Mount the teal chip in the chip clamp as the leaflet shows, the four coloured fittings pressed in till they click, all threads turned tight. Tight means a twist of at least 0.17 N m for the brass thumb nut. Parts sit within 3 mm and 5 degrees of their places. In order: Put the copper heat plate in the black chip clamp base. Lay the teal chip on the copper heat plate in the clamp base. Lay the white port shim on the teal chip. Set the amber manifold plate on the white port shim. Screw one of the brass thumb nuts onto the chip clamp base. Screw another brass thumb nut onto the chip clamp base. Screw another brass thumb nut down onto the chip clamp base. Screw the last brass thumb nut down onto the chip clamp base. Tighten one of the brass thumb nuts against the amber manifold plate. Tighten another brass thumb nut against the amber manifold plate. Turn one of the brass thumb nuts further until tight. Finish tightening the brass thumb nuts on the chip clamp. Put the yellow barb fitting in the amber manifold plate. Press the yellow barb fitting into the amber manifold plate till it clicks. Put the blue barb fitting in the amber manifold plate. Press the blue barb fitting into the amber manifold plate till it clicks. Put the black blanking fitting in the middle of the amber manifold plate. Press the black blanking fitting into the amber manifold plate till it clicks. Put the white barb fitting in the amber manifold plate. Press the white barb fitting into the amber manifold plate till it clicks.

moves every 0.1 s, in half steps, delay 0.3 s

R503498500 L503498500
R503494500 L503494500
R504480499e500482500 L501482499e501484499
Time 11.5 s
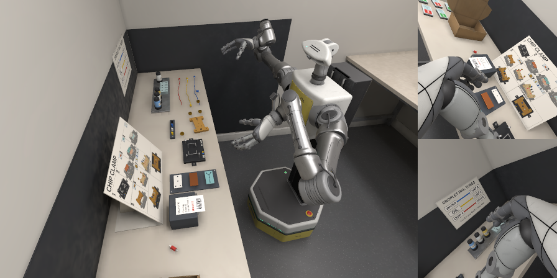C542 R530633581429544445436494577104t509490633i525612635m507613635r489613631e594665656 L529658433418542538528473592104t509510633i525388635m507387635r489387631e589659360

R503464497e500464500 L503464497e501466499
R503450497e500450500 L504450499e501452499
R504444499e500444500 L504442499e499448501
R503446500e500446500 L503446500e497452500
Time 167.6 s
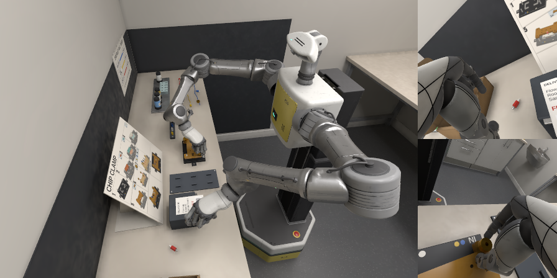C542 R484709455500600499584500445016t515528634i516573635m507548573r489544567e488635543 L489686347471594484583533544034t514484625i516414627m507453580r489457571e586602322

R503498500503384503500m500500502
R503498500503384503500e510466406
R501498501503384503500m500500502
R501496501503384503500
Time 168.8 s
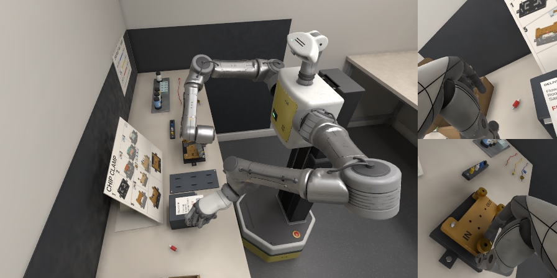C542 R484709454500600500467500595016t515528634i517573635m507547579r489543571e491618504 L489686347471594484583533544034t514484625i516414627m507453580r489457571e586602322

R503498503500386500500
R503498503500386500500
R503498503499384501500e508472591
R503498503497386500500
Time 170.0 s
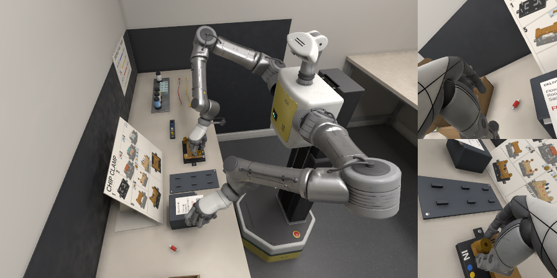C542 R484708454499600501435500424016t515528634i517573635m507547580r489543571e495598537 L489686347471594484583533544034t514484625i516414627m507453580r489457571e586602322

hold
hold
R503500500
hold
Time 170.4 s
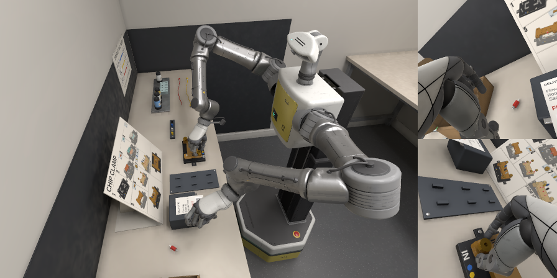C542 R484708454500600500435500424016t515528634i517573635m507547580r489543571e495598537 L489686347471594484583533544034t514484625i516414627m507453580r489457571e586602322

hold
R501498501
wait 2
R503498503500502500500t501503500i500496500
Ri500493500
R501500501500506500500i500497500
R501500501500510500500t500503500i500496500
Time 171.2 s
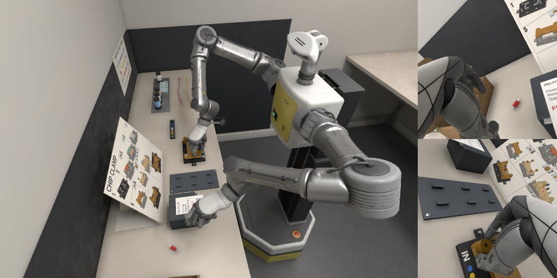C542 R484708454500600500435500424016t515528634i517573635m507547580r489543571e495598536 L489686347471594484583533544034t514484625i516414627m507453580r489457571e586602322

R503498503500520500500t500500501i500501500
R503498503499534501500t500504499i500494499m500500499
R503500503500558500500t501510497i502488496m500500497r500500497e488522473
R503500500500578500500t501515495i502483494
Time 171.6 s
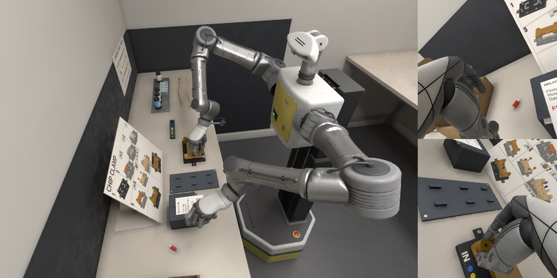C542 R484708454500600500432500427011t515531634i517569635m507547580r489543571e495599536 L489686347471594484583533544034t514484625i516414627m507453580r489457571e586602322

R503498500500596500500t501514496i502485495m500500497r500500497e487522422
R503498500500608500500t501514496m500500497r500500497
R503498500501616501500t501514496m500500497r500500497
R504498502503616500500t501515496m500500497r500500497
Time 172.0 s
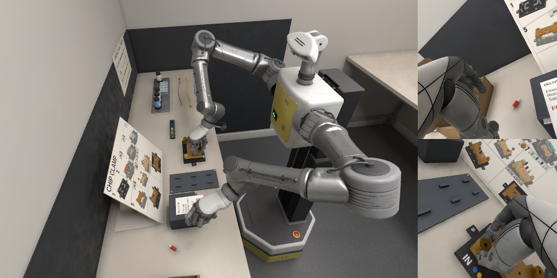C542 R484709454501600500410500457008t516533633i517567635m507547578r489544569e493603531 L489686347471594484583533544034t514484625i516414627m507453580r489457571e586602322

R504498502503616500500t501515496m500500497r500501497
R503498500501616501500t501514496m500500497r500501497e498544433
R503498500500616500500t501514496m500500497r500501497
R503498500500616500500t501514496m500500497r500501498
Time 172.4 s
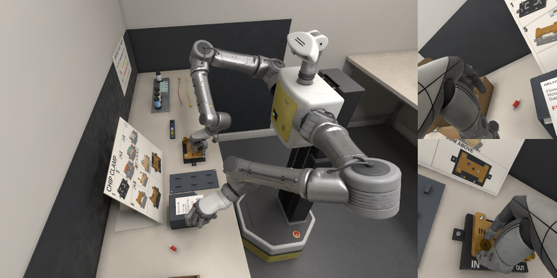C542 R484708454500600499403500525008t516533633i517566635m507547575r489544566e491609515 L489686347471594484583533544034t514484625i516414627m507453580r489457571e586602322

R503498500501616499500t501514496i503485495m500500497e498542472
R503500500501616499500t501514496m500501498r500501499e501528477
R503498500500616500500t500514496i502485495m500501498r500501499
R501498501499616501500t501514496
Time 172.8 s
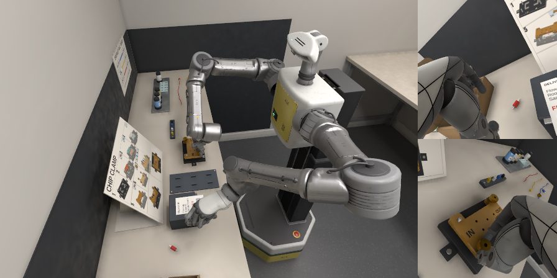C542 R484708454500600499462500592008t516534634i517567635m507547570r489545561e491618505 L489686347471594484583533544034t514484625i516414627m507453580r489457571e586602322

R500498503497616500500t501513496
R501498501499614499500t500514496
R501498501499614499500t501513496
R501498501497614500500t501514496
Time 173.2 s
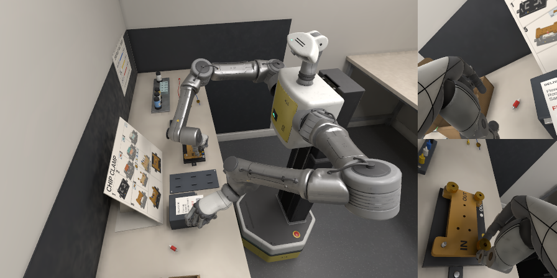C542 R484708454499600501543500590008t516534634i517567635m507548568r489546560e490625504 L489686347470594484583533544034t514484625i516414627m507453580r489457571e586602322

R503498503499616501500t501514496
R503498503500616500500t501514496
R501498501497614500500t501514495
R501498501497614500500t500514495
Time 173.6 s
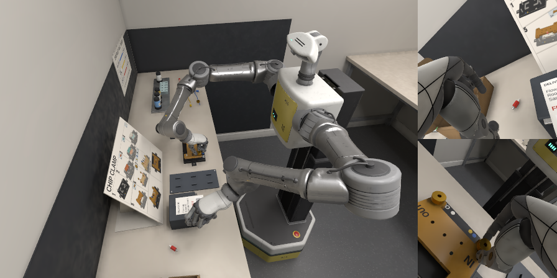C542 R484709454500600500595500530008t516534634i517567635m507548567r489546560e487633518 L489686347471594484583533544034t514484625i516414627m507453580r489457571e586602322

R501498504497616500500t500514495
R503498503497612500500t500514496
R503498503497596503500t500514496
R503496503497574503500t500514496
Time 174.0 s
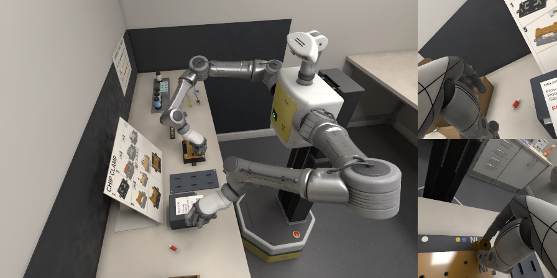C542 R484709454500600501587501451008t516533633i517566635m507548567r489546560e488634539 L489686347471594484583533544034t514484625i516414627m507453580r489457571e586602322

R503496503497542503500t500515496
R503498503499516501500t500515496
Rt500515496
Rt500515495
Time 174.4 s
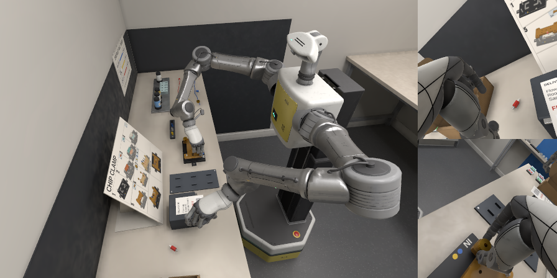C542 R484709454500600501535500406008t516533633i517566635m507548567r489546560e491627553 L489686347471594484583533544034t514484625i516414627m507453580r489457571e586602322

Rt500514495
Rt500514495
Rt502528489i505472488m500500502r500500501
Rt506545476i510457474
R503496503500504500500t507552468i511451465m500500501
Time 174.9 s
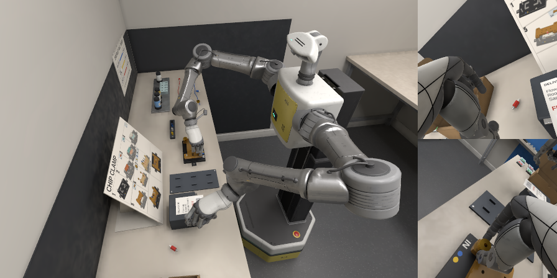C542 R484709454500600500528500404008t516533633i517566635m507548567r489546560e492625554 L489686347471594484583533544034t514484625i516414627m507453580r489457571e586602322

R501498501500514500500t508552467i511450464
R501498501500530500500t508552468m500500499r500500499
R503496500499548501500t507550469i512448464
R501496499500560500500t507548469i512447463
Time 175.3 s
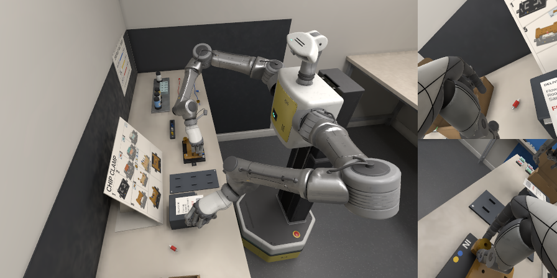C542 R484709454500600500526500404006t516536633i517567634m507548569r489546561e492625554 L489686347471594484583533544034t514484625i516414627m507453580r489457571e586602322

R503498494500564500500t507548470
R502496496501550501500t506547470
R500496497500526503500t506548469
R500496497t506548469
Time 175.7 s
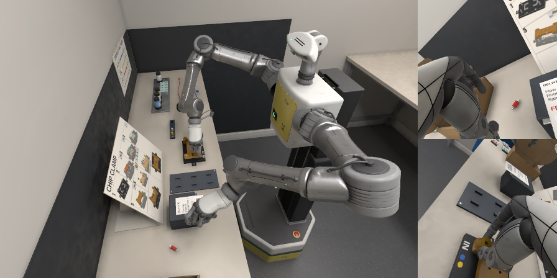C542 R484709455501600500492500400005t517538632i517569634m507548568r489546560e493614552 L489686348471594484583533544034t514484625i516414627m507453580r489457571e586602322

Rt507548469
Rt506548469
Rt502527488i505469487
Rt500499500i500499500
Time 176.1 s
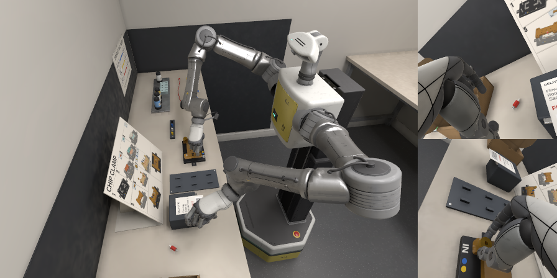C542 R484709455500600500475500403005t517538633i517569634m507548568r489546560e496599541 L489686347471594484583533544034t514484625i516414627m507453580r489457571e586602322

Ri499501500
hold
Rt501502499i500502500
R501498501i500502500
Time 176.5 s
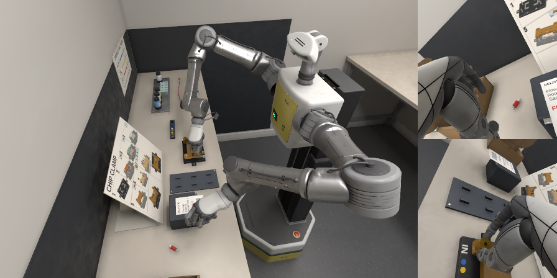C542 R484709454500600500475500403008t516534633i518568634m507548568r489546560e496598540 L489686347471594484583533544034t514484625i516414627m507453580r489457571e586602322

Rt500500499i500503500
Ri500501500
R503498500500494500500t500501499
R504498502500488500500i500498500
R503500503500478500500i500497500
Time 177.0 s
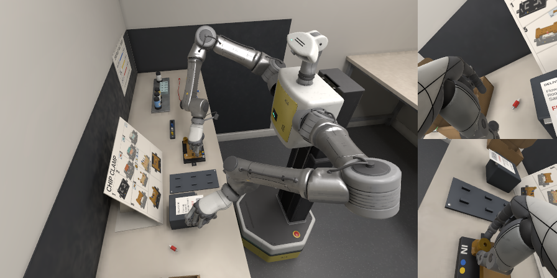C542 R484709454500600500475500403012t516532633i517572634m507548568r489546560e496598540 L489686347471594484583533544034t514484625i516414627m507453580r489457571e586602322

R503500503500468500500t501503499i500497500
R501500501500448500500t501504499
R501498501500420500500t501505498e483632543
R500498503499400499500t501506498
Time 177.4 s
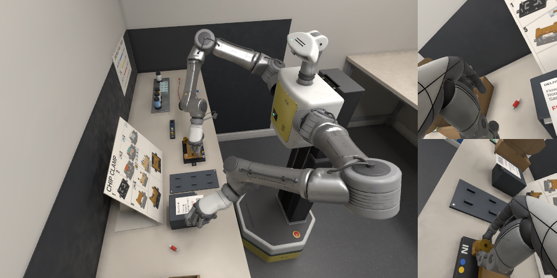C542 R484709454500600500487500401011t516532632i517570634m507548568r489546560e495604545 L489686347471594484583533544034t514484625i516414627m507453580r489457571e586602322

R501498501499392499500
R504500499499390499500t501505498i500497499
R504498499501390499500
R504498499501390499500i501496499
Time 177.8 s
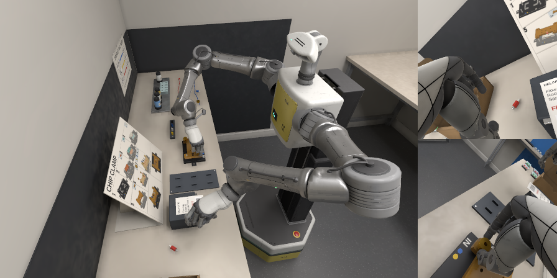C542 R484709454500600500543500410009t516534631i517570635m507548568r489546560e491627554 L489686347471594484583533544034t514484625i516414627m507453580r489457571e586602322

R504498499501390499500i501496499
R506498500501390501500
R506498500501390501500t501505499i501496499
R506498500503390503500i501495499
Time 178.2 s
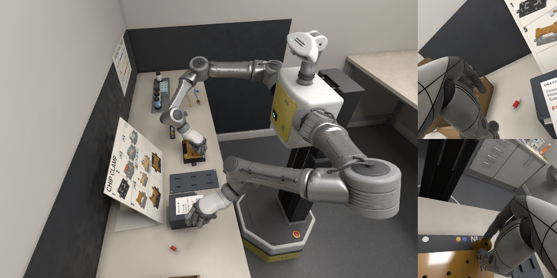C542 R484709454500600499594499466008t516535631i517570634m507548568r489546560e487636539 L489686347471594484583533544034t514484625i516414627m507453580r489457571e586602322

R504498502503390503500t501506499e508472405
R504498502503390503500t501507498
R504498502504390502500
R504498502503390503500t501508498
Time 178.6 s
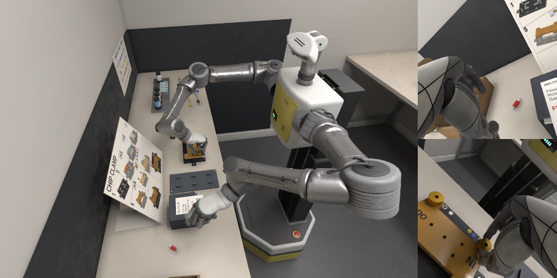C542 R484709454500600498591500542009t516534631i517569634m507548568r489546560e487635519 L489686347471594484583533544034t514484625i516414627m507453580r489457571e586602322

R503498503503390503500
R503498503503390503500i500495498
R503498503501390501500
R503498503501390501500e510446496
